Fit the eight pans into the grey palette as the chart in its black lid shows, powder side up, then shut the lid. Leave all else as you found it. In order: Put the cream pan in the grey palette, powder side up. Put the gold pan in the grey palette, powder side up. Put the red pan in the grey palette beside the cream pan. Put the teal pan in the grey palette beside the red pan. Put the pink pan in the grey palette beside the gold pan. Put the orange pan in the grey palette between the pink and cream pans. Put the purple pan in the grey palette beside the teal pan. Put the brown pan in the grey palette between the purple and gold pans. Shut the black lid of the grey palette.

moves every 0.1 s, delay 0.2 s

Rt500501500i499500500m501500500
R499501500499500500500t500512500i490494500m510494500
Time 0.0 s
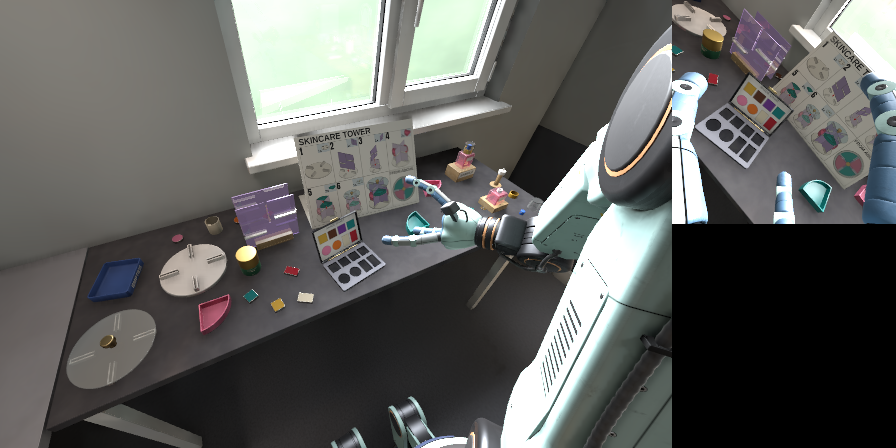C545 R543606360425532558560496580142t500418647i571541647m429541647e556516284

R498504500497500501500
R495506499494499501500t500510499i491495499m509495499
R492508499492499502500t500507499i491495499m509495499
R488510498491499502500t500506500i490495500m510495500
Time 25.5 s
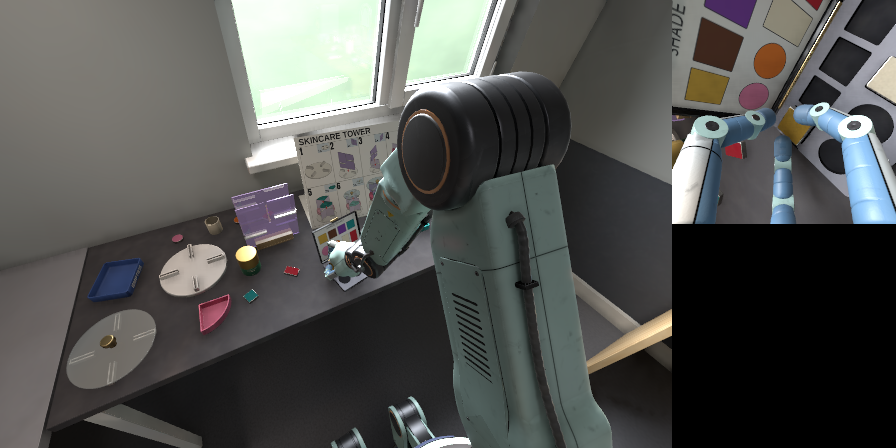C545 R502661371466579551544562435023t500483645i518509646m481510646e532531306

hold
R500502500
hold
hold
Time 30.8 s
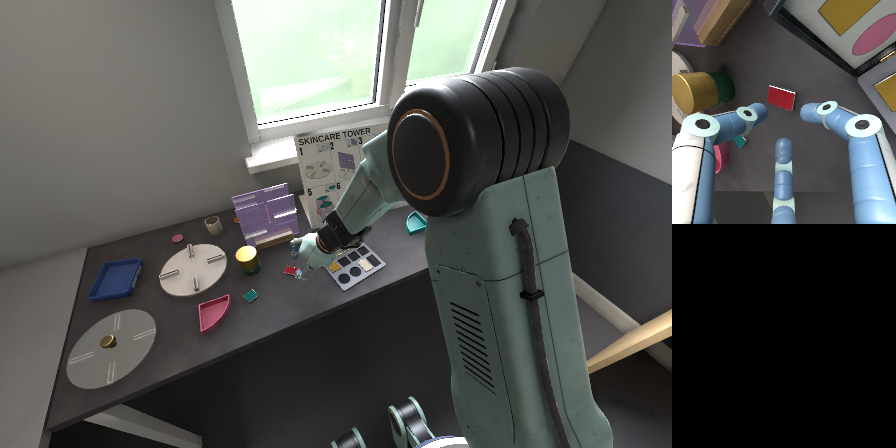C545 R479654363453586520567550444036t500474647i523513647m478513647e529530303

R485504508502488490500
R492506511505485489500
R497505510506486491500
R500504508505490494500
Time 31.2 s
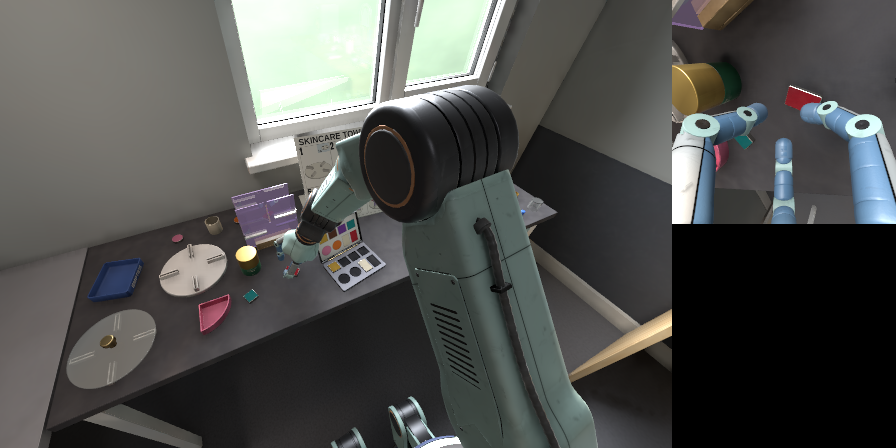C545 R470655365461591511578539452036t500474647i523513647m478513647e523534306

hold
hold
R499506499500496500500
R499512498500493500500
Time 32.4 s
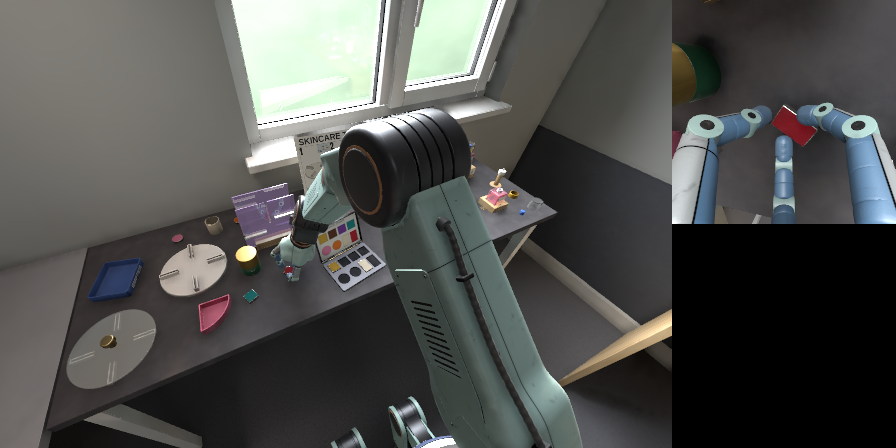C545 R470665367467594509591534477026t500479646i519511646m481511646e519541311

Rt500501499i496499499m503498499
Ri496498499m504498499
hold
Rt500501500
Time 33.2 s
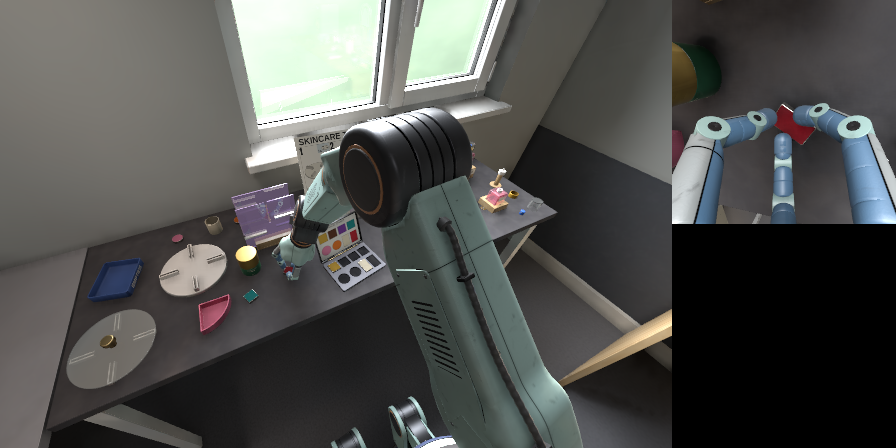C545 R470664367467594509591534477020t500484646i517509646m483508646e519540311

R500486500
R500488500
R500492500
hold
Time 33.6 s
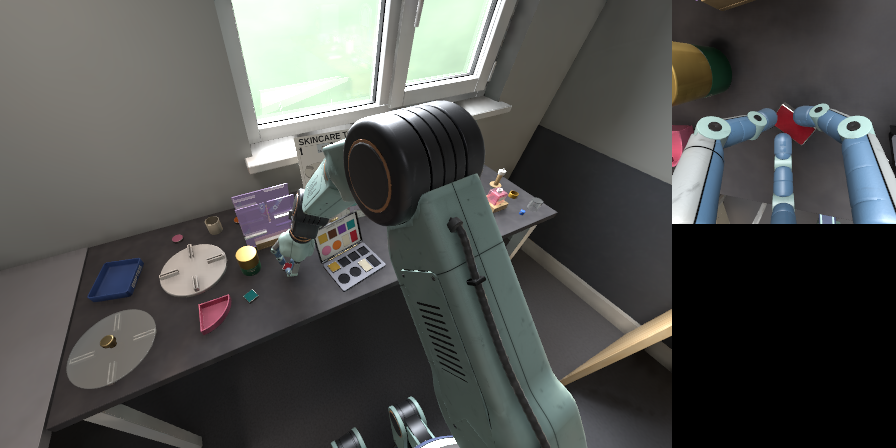C545 R470659367467594509591534477020t500484646i517509646m483508646e521538309

hold
hold
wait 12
R506497495497504501500
R515494490495509502500
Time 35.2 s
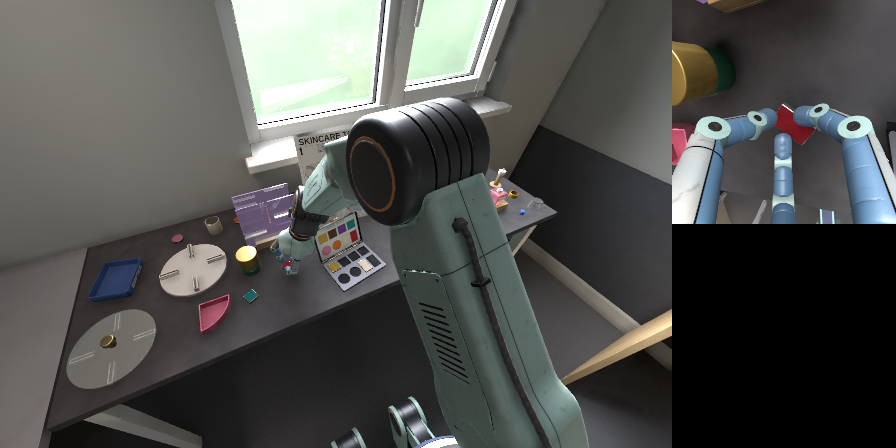C545 R470658367467594509591534477020t500484646i517509646m483508646e521537308

R530492490496509501500
R542492493498507500500
R551493500500506499500
R557494508502506498500
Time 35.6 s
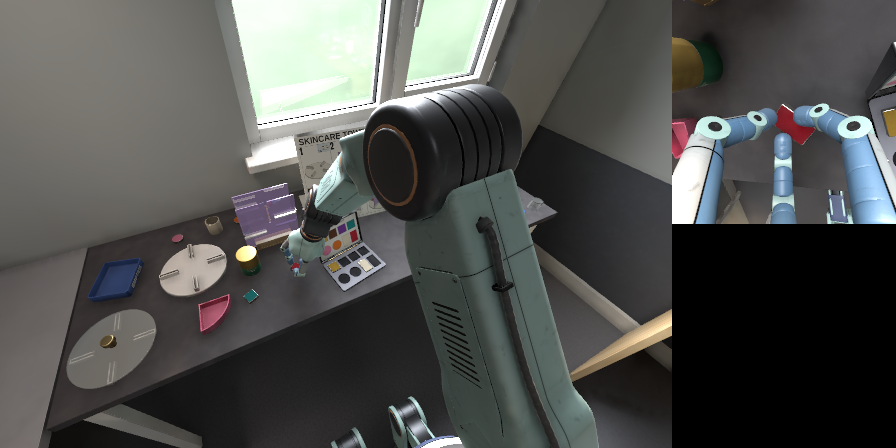C545 R479655364466594508587534466020t500484646i517509646m483508646e525533305

R557496516503510499500
R557497520503516500500
R555498522503520500500
R554500521503523500500
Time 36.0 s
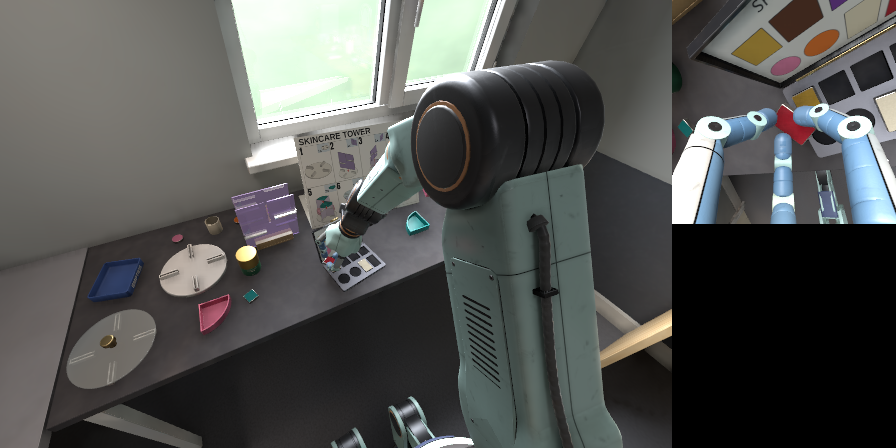C545 R503652369468594515582535455020t500484646i517509646m483508646e534528303

R549507517502523500500
R541513511501520500500
R530516506500515500500
R518515502499510499500
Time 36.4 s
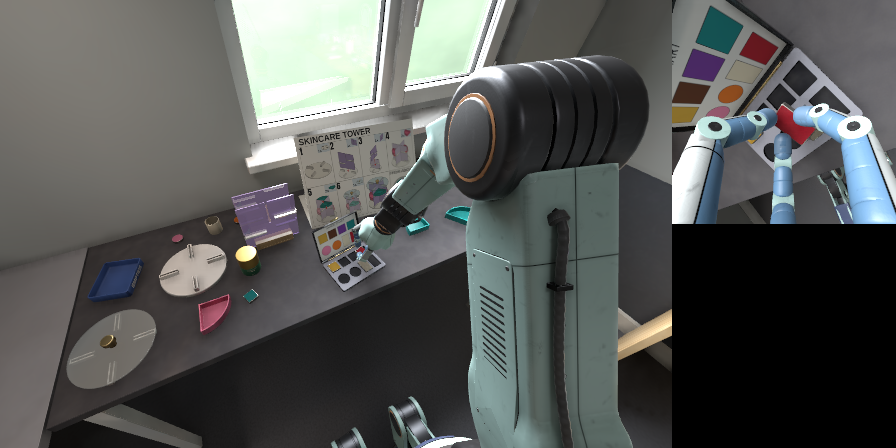C545 R525654377474593527563538432020t500484646i517509646m483508646e542528304

R508509500499505499500
R502503500
hold
hold
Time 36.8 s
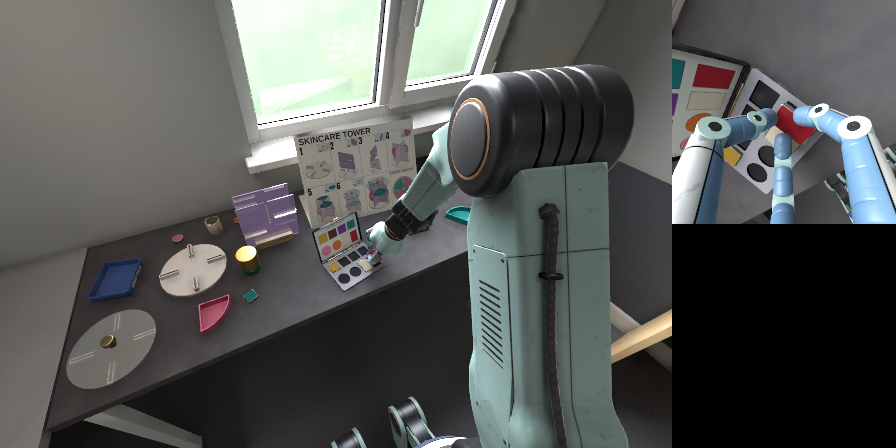C545 R532659378478593529554537425020t500484646i517509646m483508646e544530307

hold
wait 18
R500504499
R500507498
R499506498499500500500
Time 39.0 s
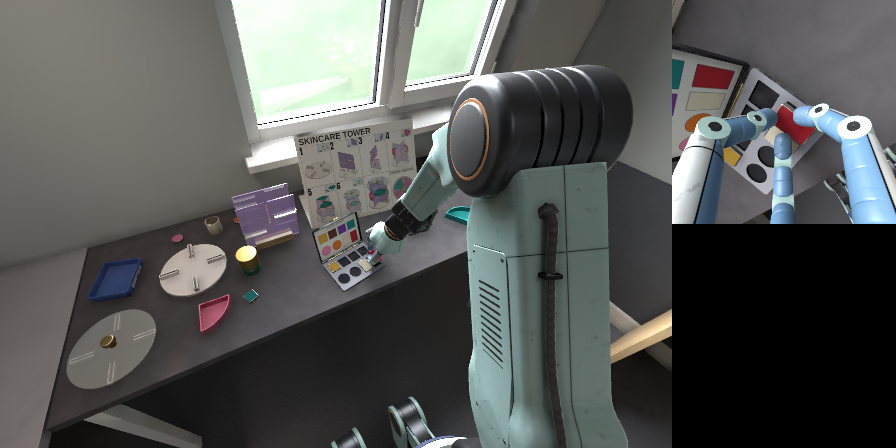C545 R532659378478593530555537425020t500484646i517509646m483508646e544530307

R499504499
hold
hold
hold
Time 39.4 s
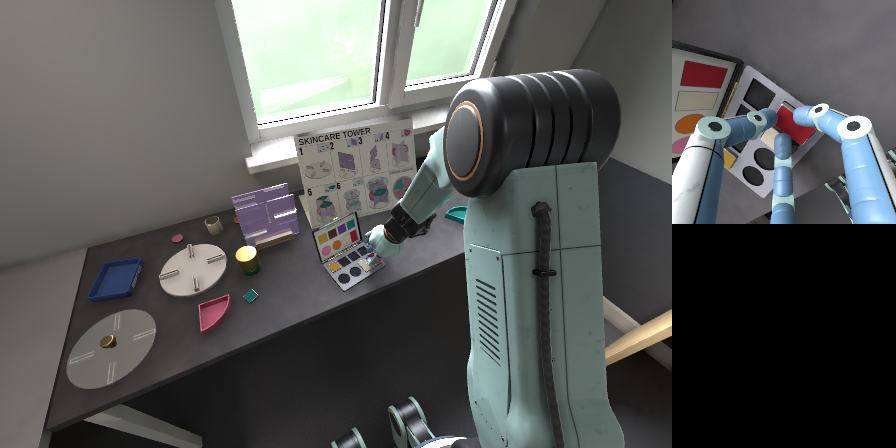C545 R532661377478593529555536424020t500484646i517509646m483508646e543531309

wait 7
R500501500
hold
R500502500
R500502500
hold
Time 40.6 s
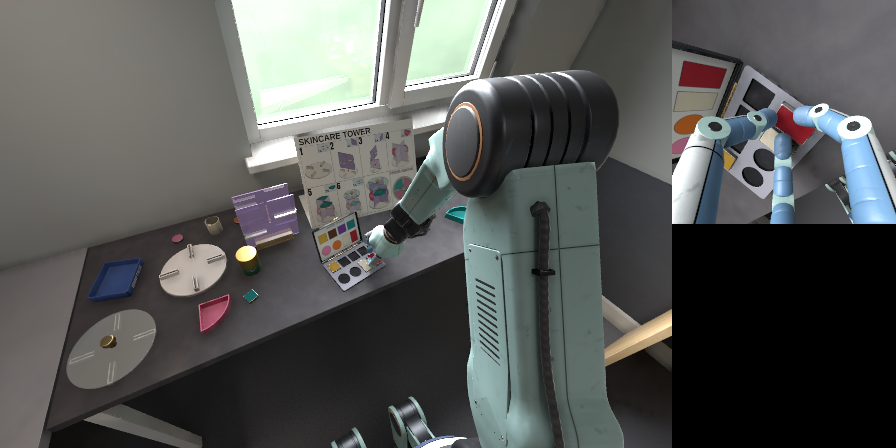C545 R532662377478593529555536424020t500484646i517509646m483508646e543531309

R500501500
hold
hold
hold
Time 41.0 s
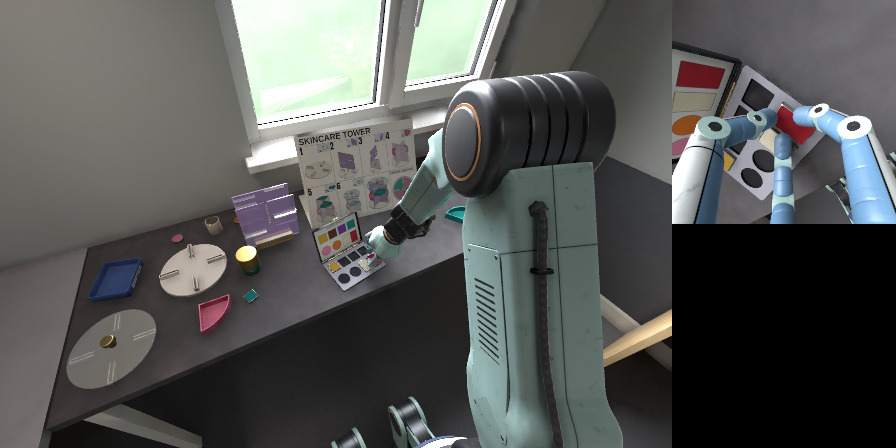C545 R532662377478593529555536424020t500484646i517509646m483508646e543532310

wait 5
R499500500
R499500501t500497500i500501500m500501500
Rt500493500i504503500m496503500
Rt500491501i506504501m494505501
Rt500493501
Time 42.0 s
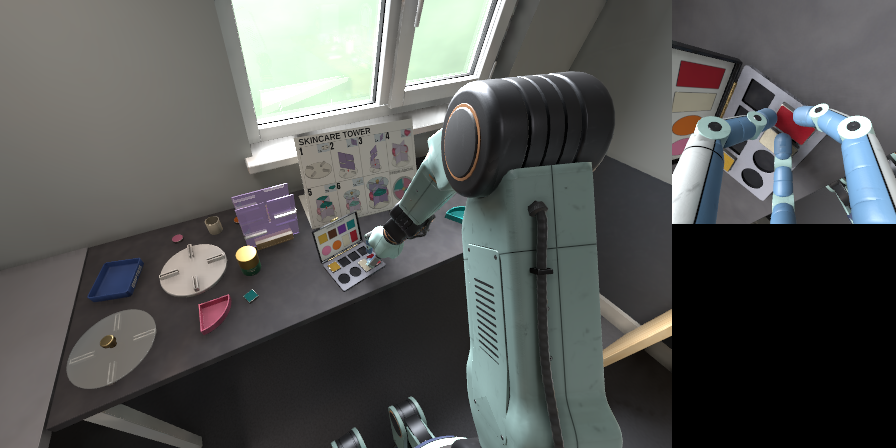C545 R531662377478593529555536424020t500483646i517509646m483509646e543532310

Rm497502500
Rm497502500
Rm497502500
Rm497502501
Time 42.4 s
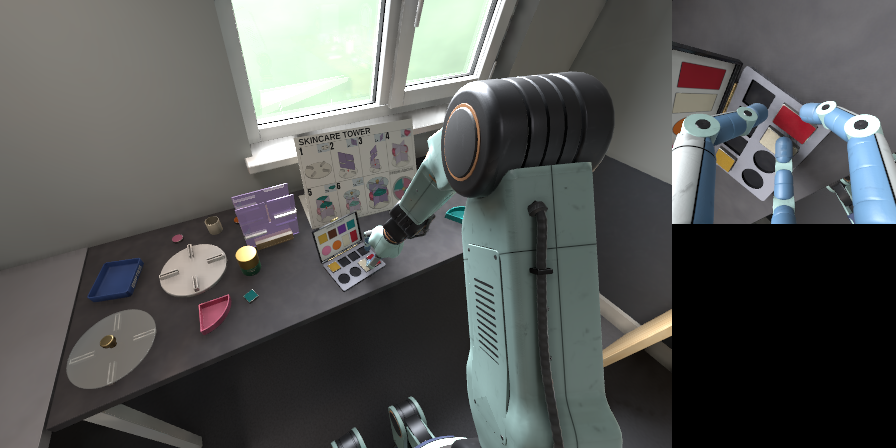C545 R531662377478593529555536424035t500474647i522513647m479512646e543532310

Rm497502501
hold
R500499500m496502502
R500496500
R500493500m496502501
R498491499t500497500i502501500m497502500
R490488497501496499500m500501500
R479487493501492499500t500498500i502501500m501500500
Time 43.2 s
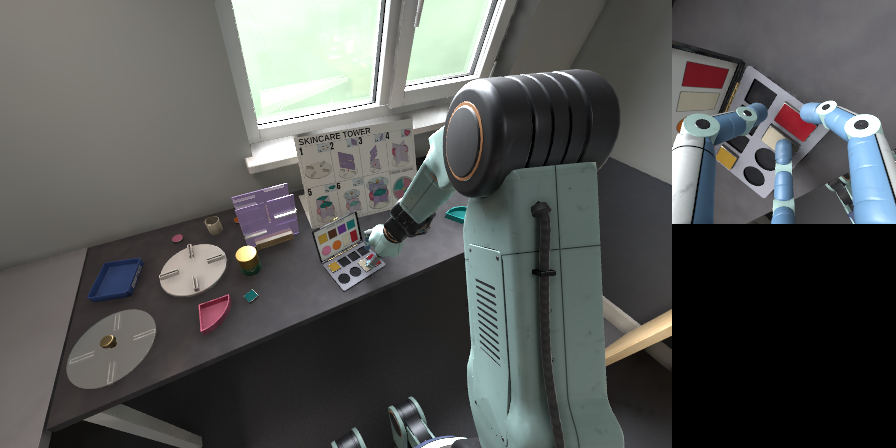C545 R531661377478593529555536424038t500474647i523513647m475514647e543531309

R465489487501489498500
R454491482501487497500
R446494478501486497500
R442498475501487498500
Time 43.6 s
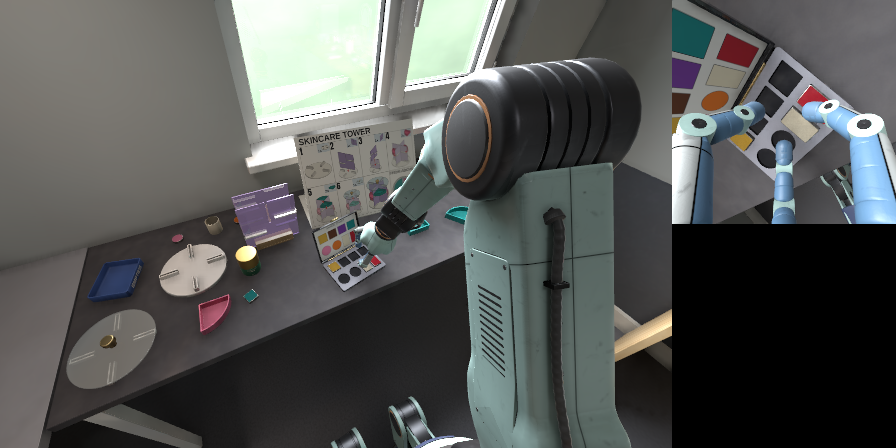C545 R522656374477593528563536431041t500471647i525514647m475515647e540528304

R440501475501492501500
R438502476502497503500
R438503477502501505500
R439503478503503506500
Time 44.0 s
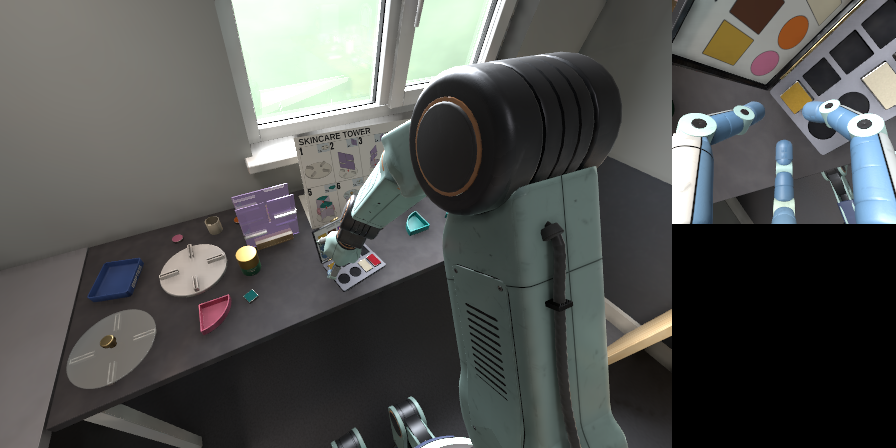C545 R498655364476594525575535443041t500471647i525514647m475515647e532526299

R441502479503504507500
R445501480504504507500
R452500483504503507500
R459500485503502507500
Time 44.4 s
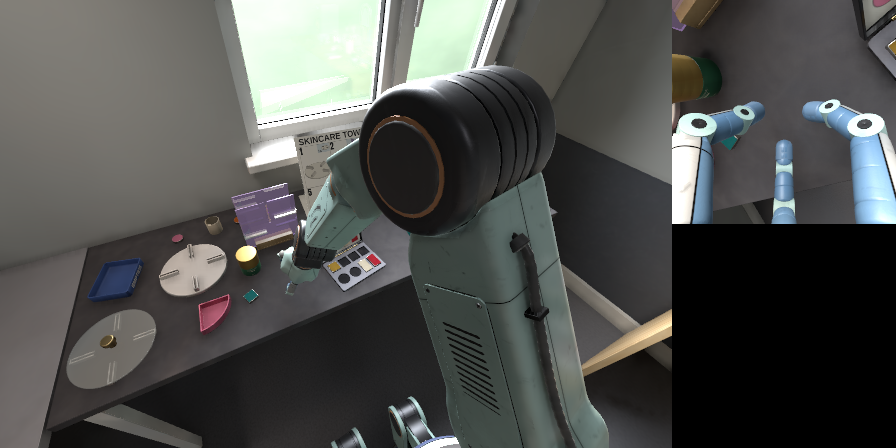C545 R472656354470590530570543443041t500471647i525514647m475515647e522528296

R464500486503501507500
R469500488503501507500
R474500490503501506500
R484500494502500504500
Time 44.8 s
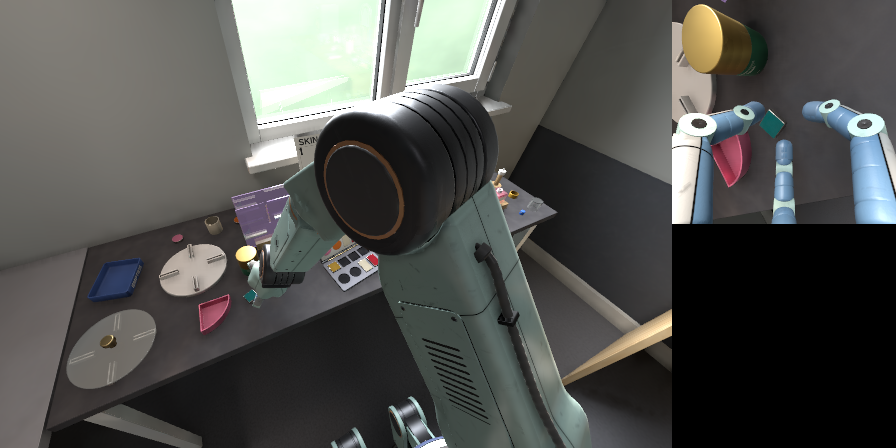C545 R454657348463585537563552443041t500471647i525514647m475515647e515530294

hold
hold
hold
R498506502
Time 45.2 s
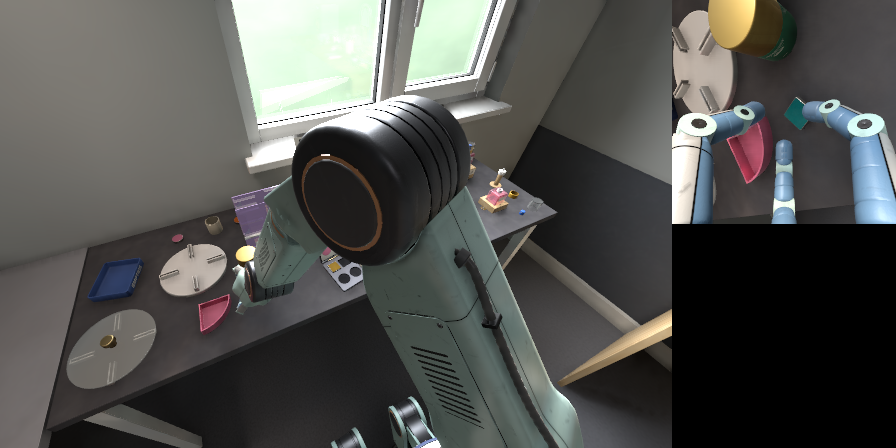C545 R447657345458582539560558444041t500471647i525514647m475515647e511532294

R496512504
R496514505
R497512504t500507500i494497500m506496500
R497509503t500511500i490495500
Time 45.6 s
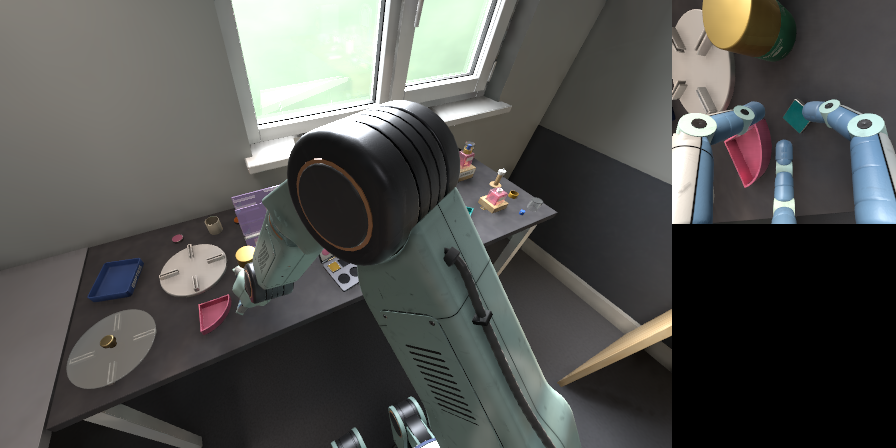C545 R446660346458582539560557444041t500471647i525514647m475515647e510534295

R498507502t500506499i495497499m506496499
Rt500505499i495497499m506497499
Rt500503499i496498498m506498498
R500501500500500499500
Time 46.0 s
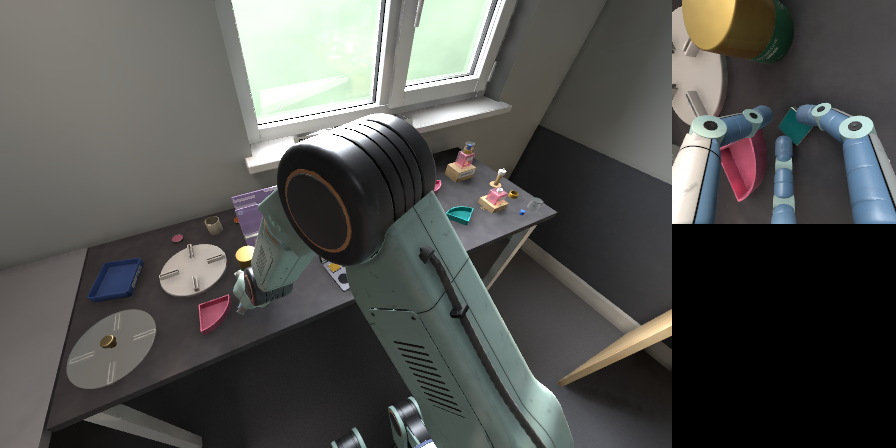C545 R445664347458582539560557444026t500480647i518510647m480511647e507537297

hold
hold
Rm504500499
hold
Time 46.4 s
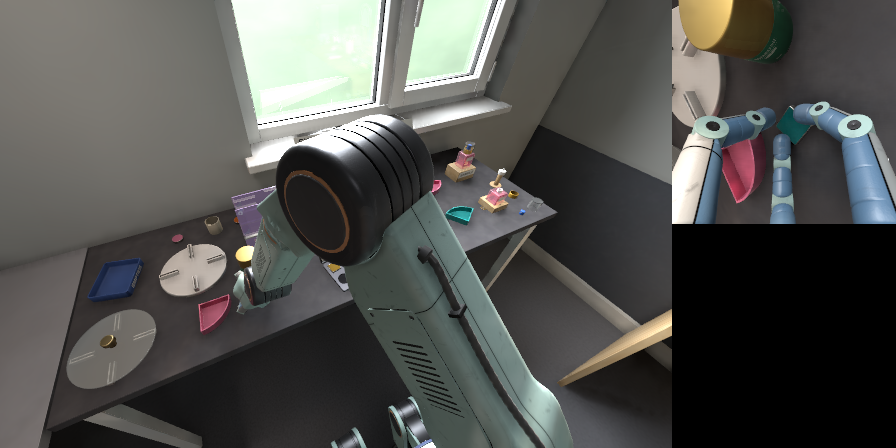C545 R445664347459582539560557444022t500483646i519508646m481508646e507537297

R500500500
R500498500
R500495500
R503491497i496500499
R505488495
R506487494
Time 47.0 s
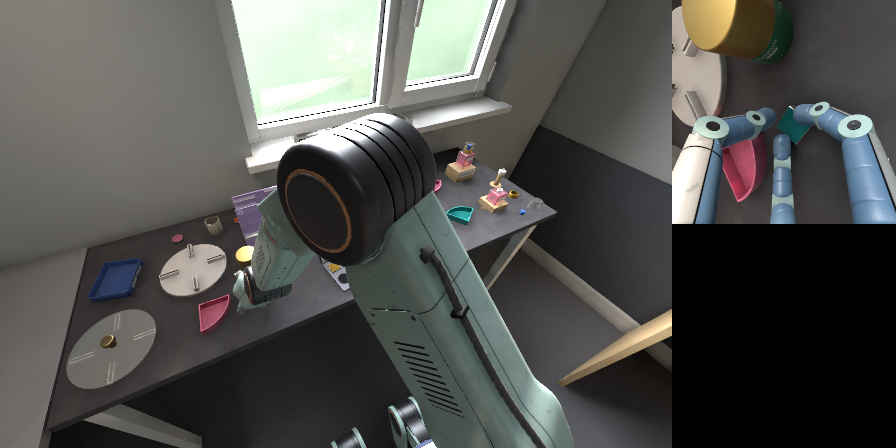C545 R445663347459582539560557444022t500483646i518508646m481509647e507536297

R505488496
R503493498
hold
hold
